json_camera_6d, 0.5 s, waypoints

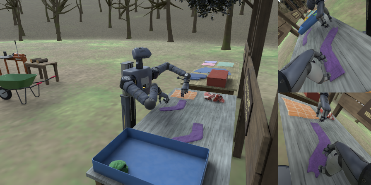R 245 101 1860, 2 89 46, 98 -11 18, 40, tips 15 19 124, 24 74 125, 6 74 125, -10 40 66, -21 39 59. L 489 29 2042, 1 95 33, 41 -30 86, 39, tips 15 -20 124, 24 -74 126, 6 -74 126, -10 -40 66, -21 -39 60. Base. Camera 1616, -2 -94 -34
{"right": {"position": [0.245, 0.101, 1.860], "rotation": [-0.206, -0.449, 0.870, 0.978, -0.108, 0.176], "gripper": 0.040, "thumb": [0.015, 0.019, 0.124], "index": [0.024, 0.074, 0.125], "middle": [0.006, 0.074, 0.125], "ring": [-0.010, 0.040, 0.066], "little": [-0.021, 0.039, 0.059]}, "left": {"position": [0.489, 0.029, 2.042], "rotation": [-0.913, -0.122, 0.388, 0.407, -0.303, 0.862], "gripper": 0.039, "thumb": [0.015, -0.020, 0.124], "index": [0.024, -0.074, 0.126], "middle": [0.006, -0.074, 0.126], "ring": [-0.010, -0.040, 0.066], "little": [-0.021, -0.039, 0.060]}, "base": [0.000, 0.000, 0.000]}

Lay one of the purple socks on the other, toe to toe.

{"right": {"position": [0.246, 0.163, 1.880], "rotation": [-0.204, -0.451, 0.869, 0.979, -0.109, 0.173], "gripper": 0.040, "thumb": [0.015, 0.019, 0.124], "index": [0.024, 0.074, 0.125], "middle": [0.006, 0.073, 0.125], "ring": [-0.010, 0.040, 0.066], "little": [-0.021, 0.039, 0.059]}, "left": {"position": [0.489, 0.090, 2.064], "rotation": [-0.917, -0.117, 0.381, 0.398, -0.304, 0.866], "gripper": 0.040, "thumb": [0.015, -0.020, 0.124], "index": [0.024, -0.075, 0.125], "middle": [0.006, -0.075, 0.125], "ring": [-0.010, -0.041, 0.066], "little": [-0.021, -0.039, 0.060]}, "base": [0.000, 0.000, 0.000]}
